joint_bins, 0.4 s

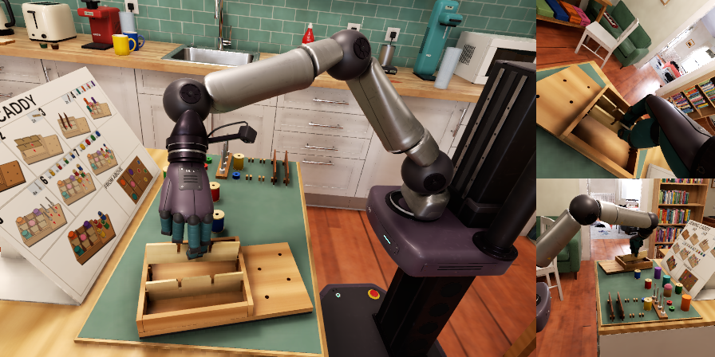R joints 10 46 42 64 12 66 -88, 597 240 937, 8 8 -99, -19 98 7, 0, tips 15 40 125, 23 54 125, 8 54 126, -10 43 56, -22 41 52. Torso joints 546. Base. Camera 551 626 1310, -13 -84 -52, -99 10 10

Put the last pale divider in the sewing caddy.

125 131 123 124 130 132 143 0 128 128 128 128 128 128 128 128 128 128 128 128 128 128 128 128 128 128 128
